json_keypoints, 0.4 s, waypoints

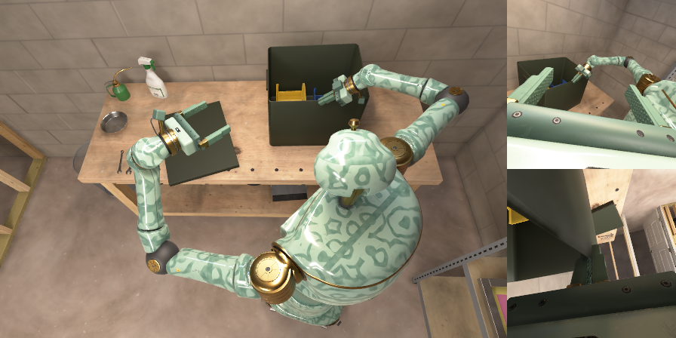R 408 -418 339, 53 54 -65, -71 70 0, 4. L 422 78 671, -10 -99 -7, -99 9 8, 110. Camera -69 326 1327, 39 -29 -87, -68 -73 -6
{"right": {"points": [344.1, -482.7, 416.9, 416.7, -425.9, 339.1, 399.7, -409.3, 339.1]}, "left": {"points": [433.5, 197.1, 678.7, 357.0, 84.1, 675.7, 486.0, 71.8, 665.4]}}

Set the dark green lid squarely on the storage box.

{"right": {"points": [350.9, -496.4, 417.5, 421.9, -438.0, 339.7, 407.4, -423.9, 339.7]}, "left": {"points": [434.2, 196.0, 678.7, 357.7, 83.0, 675.5, 486.7, 70.7, 665.3]}}
